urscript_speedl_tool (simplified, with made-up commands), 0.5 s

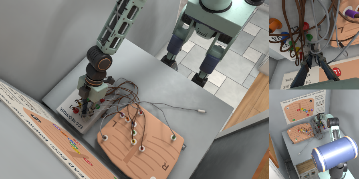R -246 749 208, -36 81 -45, 78 -1 -63, 18. Base. Camera 828, -5 92 39, 100 5 0

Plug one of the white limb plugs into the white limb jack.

speedl(in_tool([-0.009, 0.001, -0.006, 0.00, 0.00, 0.00]), a=5)
rq_move(223)
set_base([0.000, 0.000, 0.000])
